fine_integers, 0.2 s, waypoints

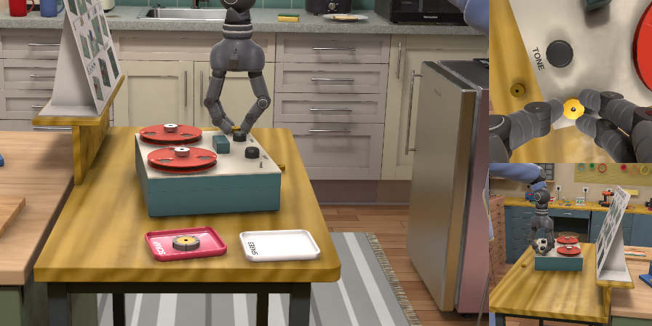R 673 -164 102, -1 0 -100, 100 6 -1, 14, tips 0 -19 177, 15 18 178, -15 17 178. Base. Camera 355 1443 512, 18 -94 -29, -98 -19 2
67288,-16441,10243,-21525,-22776,86,1376,0,-1895,17667,1517,1773,17785,-1517,1689,17790,0,0,0

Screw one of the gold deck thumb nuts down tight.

67273,-16508,10263,-18217,-25495,99,1923,0,-2238,17663,1517,2124,17783,-1517,2039,17788,1,5,-1
